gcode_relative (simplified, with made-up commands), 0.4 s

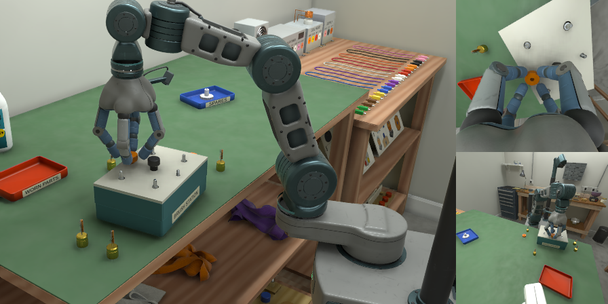R 567 165 1172, 0 0 -100, -23 97 0, 33, tips 0 -26 157, 27 0 157, 0 26 157, -26 0 158. Base. Camera 151 1064 1653, 21 -87 -44, -97 -25 5

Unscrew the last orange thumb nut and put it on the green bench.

G91 G1 X0.0 Y-0.9 Z1.7 A0.1 B-0.1 C-47.9 S34.5
M100 (ring) -1.2 0.0 0.2
